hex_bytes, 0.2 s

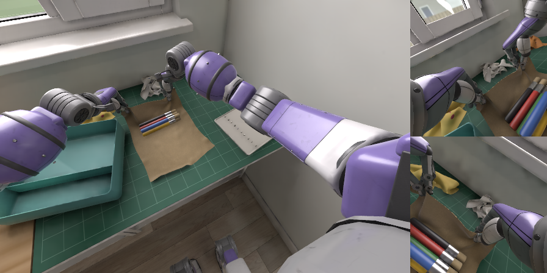R -154 451 495, -4 99 -11, -63 6 77, 0, tips 14 42 125, 21 50 126, 4 52 126, -13 47 122. L -300 430 407, 13 96 24, 17 21 -96, 0, tips 20 -42 126, 22 -54 127, 6 -41 122, -13 -47 122. Base. Head -23 56. Camera 500, 0 83 55, 100 0 0

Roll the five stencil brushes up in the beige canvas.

8237737A870D811800FFF80080080080080080080080080080080080083D8767BA84D7D779FFFF800800800800800800800800800800800800800800800800800
